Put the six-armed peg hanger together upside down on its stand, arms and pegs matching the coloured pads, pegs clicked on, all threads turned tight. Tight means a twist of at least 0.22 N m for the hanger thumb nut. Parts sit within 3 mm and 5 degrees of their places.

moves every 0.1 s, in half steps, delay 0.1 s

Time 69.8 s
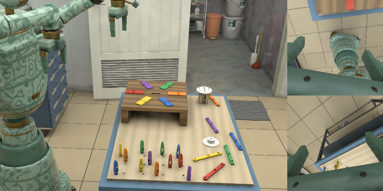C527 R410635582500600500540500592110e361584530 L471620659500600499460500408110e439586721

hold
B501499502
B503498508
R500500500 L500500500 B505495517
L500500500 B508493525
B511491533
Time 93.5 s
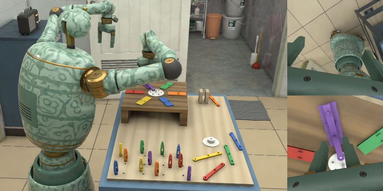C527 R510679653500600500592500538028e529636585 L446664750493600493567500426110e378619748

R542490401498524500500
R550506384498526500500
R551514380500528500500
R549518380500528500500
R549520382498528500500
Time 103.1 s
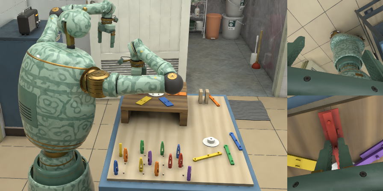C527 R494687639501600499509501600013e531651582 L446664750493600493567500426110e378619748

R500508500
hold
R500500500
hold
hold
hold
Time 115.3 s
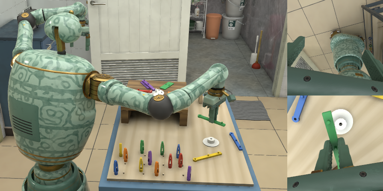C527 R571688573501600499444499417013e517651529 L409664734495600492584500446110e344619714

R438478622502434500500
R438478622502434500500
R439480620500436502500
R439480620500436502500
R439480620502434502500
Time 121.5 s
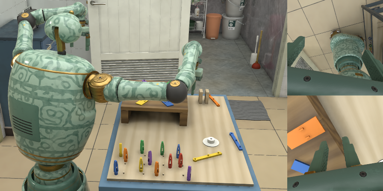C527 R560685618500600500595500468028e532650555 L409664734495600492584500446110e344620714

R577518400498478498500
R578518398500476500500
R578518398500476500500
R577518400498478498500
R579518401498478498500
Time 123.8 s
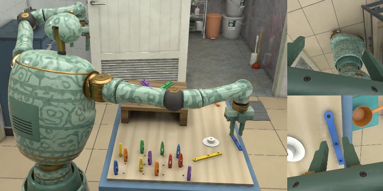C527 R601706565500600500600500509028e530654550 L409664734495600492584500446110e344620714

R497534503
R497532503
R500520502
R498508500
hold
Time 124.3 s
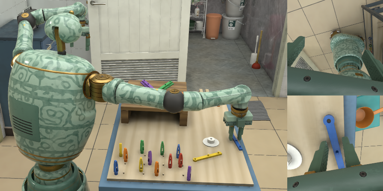C527 R601712566500600500600500509028e530656550 L409664734495600492584500446110e344620714

R500500498
R500500498500500500472
hold
hold
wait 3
R481484514500498500500
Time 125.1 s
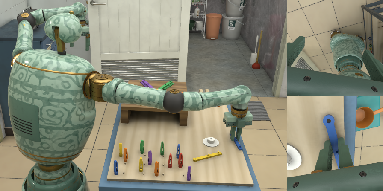C527 R601712566500600500600500509013e530656550 L409664734495600492584500446110e344620714

R459470530500494500500
R435452545500492500500
R418442556500490502500
R408436564500488502500
R406434565502488502500
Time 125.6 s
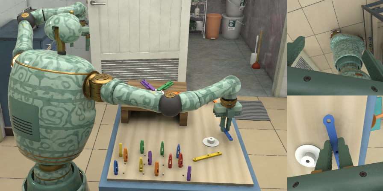C527 R586702577501600499599499516013e524655538 L409664734495600492584500446110e344619714

R406434565502488502500
R408434566500488502500e502500500
R408434566499488504500e510498510
R408434566501488504500e514494521
R406434565500488502500
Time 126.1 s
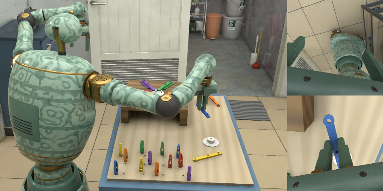C527 R562684595501600499596500527013e525654539 L409664734495600492584500446110e344619714

R406438565500488502500
R403446569500488502500
R403458571502488502500e526480551
R408482564502488502500e520480547
R420506556500490502500e518490541
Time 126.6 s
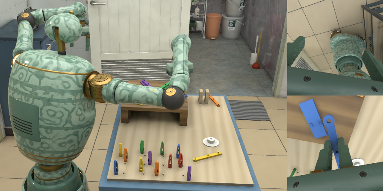C527 R537671613501600500593500537013e530649551 L409664734495600492584500446110e344619714

R440540542500492502500e511504525
R461564530
R478562516502498502500
R489548504
R496528501
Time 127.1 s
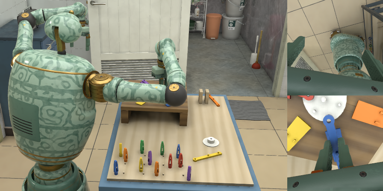C527 R525683621500600499591501542013e532652553 L409664734495600492584500446110e344619714

hold
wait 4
R500498498
hold
hold
hold
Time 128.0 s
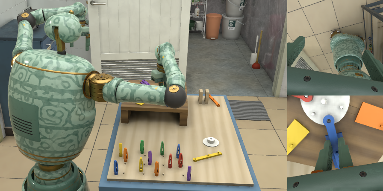C527 R525686621500600499591501542013e531652553 L409664734495600492584500446110e344619714

R498500498502500498500
R498502498
R498506498
R500508500
R500510500
R500508500
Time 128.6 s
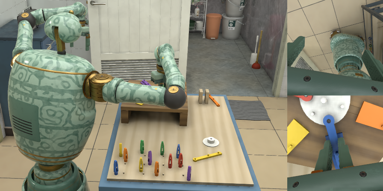C527 R525687621500600500591500542013e531653552 L409664734495600492584500446110e344619714

R498504498500502498500
R498502498
R498502500
R500502500
hold
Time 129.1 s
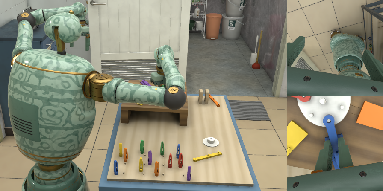C527 R525689621501600501591499541013e531653552 L409664734495600492584500446110e344619714

hold
R498500498500500500515
hold
R500498500
R500484500
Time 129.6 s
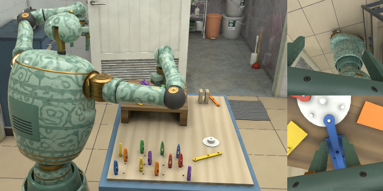C527 R525689621501600501591499541028e531653551 L409664734495600492584500446110e344619714

R500466500
R498452500
R498448500
R498462498
hold
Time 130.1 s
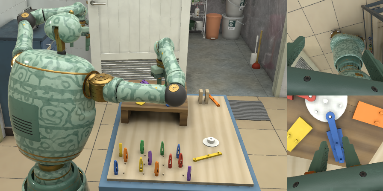C527 R525678621501600501591499541028e532651554 L409664734495600492584500446110e344619714

hold
R500500500
hold
hold
B502501500
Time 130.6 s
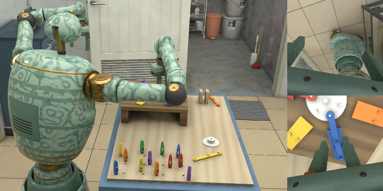C527 R525678621501600501591499541028e532651554 L409664734495600492584500446110e344619714

B507503500
B511506499
B515508499
B518509499
B520510499
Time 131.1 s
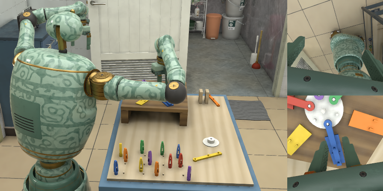C527 R526678627501600501591499541028e532651561 L410664741495600492584500446110e345619721

B521511499
B522512499
R498498500 B522512499
B521511499
B518509499
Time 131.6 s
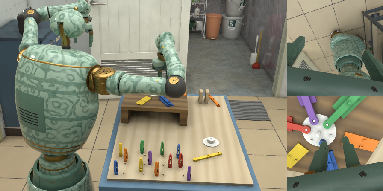C527 R527678640501600500591499540028e534651574 L412664754495600492584500445110e347619734

B515508499
B512506499
B508504499
B504502500
hold
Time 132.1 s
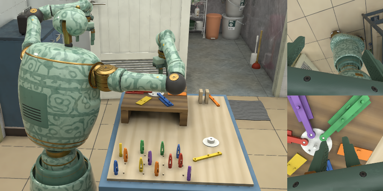C527 R528678646501600500592499540028e534651580 L413664760495600492584500445110e348619741

hold
hold
hold
R523504505500502500490
R553508512500504500500
R584514518500506500500
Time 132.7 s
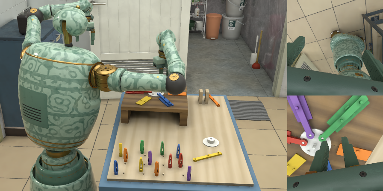C527 R531678647501600501592499539018e534651580 L413664760495600492584500445110e348619741

R606518521500508500500
R618520524500510500500
R621520527500510498500
R621520527500510498500
R621520527500510498500
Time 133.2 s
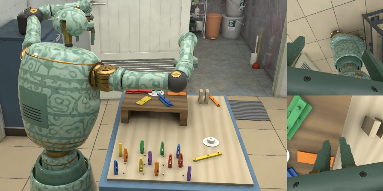C527 R560684653499600500595500532018e537651591 L413664760495600492584500445110e348619741

R622520525500508498500
R620520524501508496500
R605526523501508496500
R586534519501506496500
R553552512500504498500
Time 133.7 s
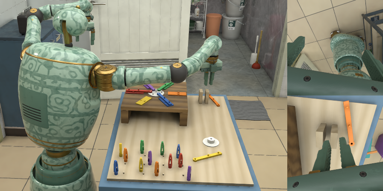C527 R591691660499600500597501524018e538650615 L413664760495600492584500445110e348619741

R525566506
R510562502
R502548500
R500526500
hold
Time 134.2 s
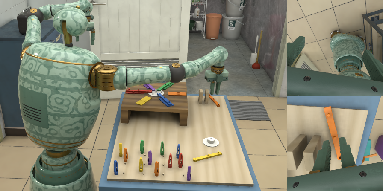C527 R596705661499600500597501523018e538656619 L413664760495600492584500445110e348619741

hold
hold
R498498498
R498500498
R498514500
